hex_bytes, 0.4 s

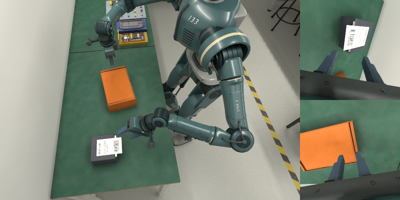R -206 788 719, 0 100 -2, -31 2 95, 28. L -101 818 312, -69 72 -5, -73 -69 -1, 60. Base. Camera 952, 0 86 51, 100 0 0

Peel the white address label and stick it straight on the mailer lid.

800800800800800800BE98F475D8DC7ED85E72373E800800800
